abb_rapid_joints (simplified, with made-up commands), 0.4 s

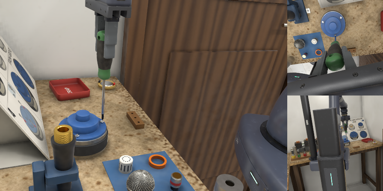R joints 8 26 88 0 66 -41, 481 -60 226, 0 0 -100, 54 -84 0, 33. Torso joints 518. Camera 401 496 392, -1 -91 -42, -99 -3 11
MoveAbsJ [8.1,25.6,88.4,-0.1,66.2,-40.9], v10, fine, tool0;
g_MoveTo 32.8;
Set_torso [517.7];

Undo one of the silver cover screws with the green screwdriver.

MoveAbsJ [8.5,25.7,88.2,0.1,66.3,11.0], v10, fine, tool0;
g_MoveTo 23.4;
